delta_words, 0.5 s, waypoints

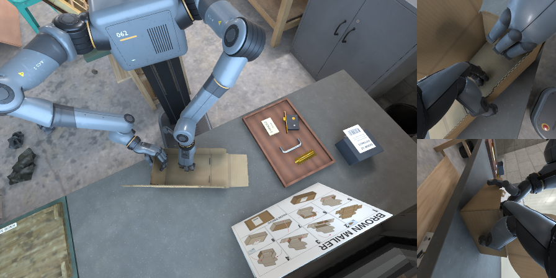R -287 849 230, 13 77 -63, 99 -10 7, 28, tips 17 27 123, 26 75 124, 6 68 125, -14 68 121. L -154 858 274, 7 94 35, 18 -35 92, 62, tips 17 -9 123, 27 -88 123, 6 -87 124, -16 -82 121. Base. Camera 1690, -6 92 38, 100 7 0

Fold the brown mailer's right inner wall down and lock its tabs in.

R left 3 near 18 tipaway 2 ccw 1 tipright 1 close 28t502523492i499488498m500491497r500499500 L right 1 down 13 away 7 tipaway 3 tipright 1 close 16t500495500i500501502m500500500r500500500 B500500499
